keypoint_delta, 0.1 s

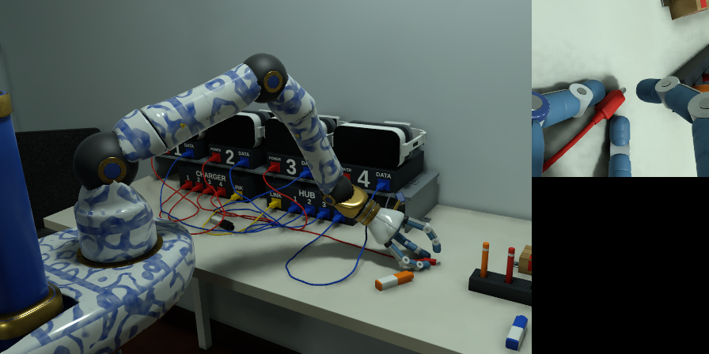R 327 590 1101, 78 58 -25, 1 -42 -91, 30, tips 0 -23 146, 20 12 147, -20 11 147. Base. Camera 612, -2 33 94, 100 6 0

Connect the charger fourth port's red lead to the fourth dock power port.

R500503500500494485500507515t500506500i494497500m506497500 B500500500
